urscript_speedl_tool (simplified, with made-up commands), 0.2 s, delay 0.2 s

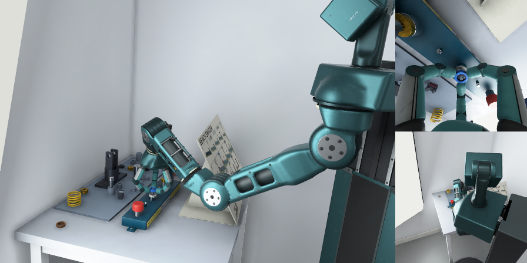R -111 507 1111, -1 100 0, 1 0 -100, 24, tips 0 -21 135, 18 10 135, -17 10 135. Base. Camera 563, 2 25 97, 100 -8 0

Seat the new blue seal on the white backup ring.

speedl(in_tool([0.003, 0.003, -0.019, 0.00, 0.00, 0.00]), a=5)
rq_move(209)
set_thumb([0.000, 0.000, 0.000])
set_index([0.000, 0.000, 0.000])
set_middle([-0.007, -0.001, -0.001])
set_base([0.000, 0.000, 0.00])
